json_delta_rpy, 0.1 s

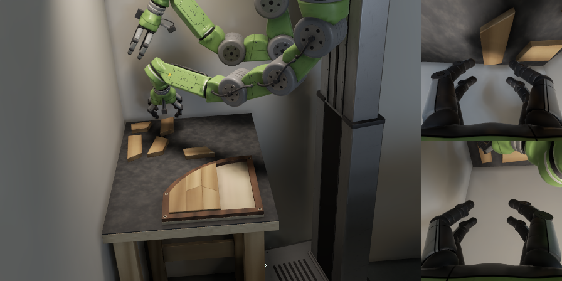R 534 -334 328, 51 -9 -85, 19 98 0, 60, tips 18 -38 147, 18 38 147, -18 38 147, -18 -38 147. L 454 -340 71, -10 -52 -85, 99 -17 -1, 59, tips 18 38 147, 18 -37 147, -18 -38 147, -18 38 147. Base. Camera 636 1415 910, -17 -86 -49, -97 23 -6

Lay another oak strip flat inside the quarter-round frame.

{"left": {"position": {"x": 0.2, "y": -1.1, "z": 0.2}, "rotation": {"roll": -0.6, "pitch": 0.3, "yaw": 0.0}}}
